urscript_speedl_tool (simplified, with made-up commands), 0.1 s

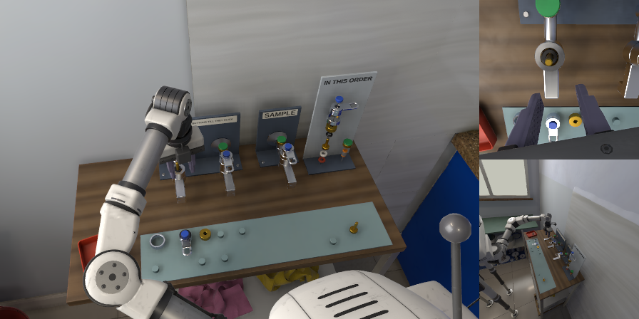R -122 791 629, 1 100 1, 92 -1 40, 39. Base. Camera 924, 2 76 64, 100 -3 0

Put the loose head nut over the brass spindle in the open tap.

speedl(in_tool([-0.157, -0.003, 0.067, 0.01, 0.00, -0.65]), a=5)
rq_move(164)
set_base([0.000, 0.000, 0.00])
